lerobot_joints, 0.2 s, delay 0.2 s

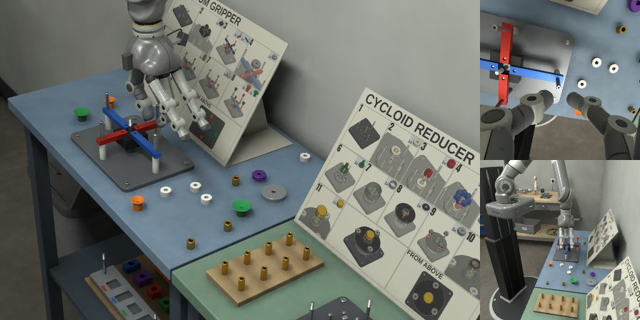R joints -48 38 -42 130 44 32 15, 469 56 152, 5 -5 -100, 51 -86 6, 17, tips 0 -21 175, 30 117 164, 0 19 178, -30 122 159. Torso joints 920. Camera 224 -1316 962, 25 80 -55, 96 -27 5
{"j1.pos": -47.6, "j2.pos": 38.3, "j3.pos": -42.1, "j4.pos": 129.6, "j5.pos": 44.0, "j6.pos": 32.0, "j7.pos": 15.5, "grip.pos": 11, "thumb_x.pos": 0.0, "thumb_y.pos": -20.9, "thumb_z.pos": 175.4, "index_x.pos": 30.3, "index_y.pos": 116.5, "index_z.pos": 164.0, "middle_x.pos": 0.0, "middle_y.pos": 19.3, "middle_z.pos": 178.3, "ring_x.pos": -30.3, "ring_y.pos": 121.9, "ring_z.pos": 159.4, "t1.pos": 920.1}

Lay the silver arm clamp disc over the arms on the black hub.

{"j1.pos": -48.8, "j2.pos": 37.7, "j3.pos": -43.6, "j4.pos": 129.6, "j5.pos": 42.0, "j6.pos": 33.2, "j7.pos": 16.6, "grip.pos": 12, "thumb_x.pos": 0.0, "thumb_y.pos": -21.9, "thumb_z.pos": 176.4, "index_x.pos": 30.3, "index_y.pos": 121.9, "index_z.pos": 159.1, "middle_x.pos": 0.0, "middle_y.pos": 19.5, "middle_z.pos": 178.3, "ring_x.pos": -30.3, "ring_y.pos": 124.2, "ring_z.pos": 157.8, "t1.pos": 920.1}
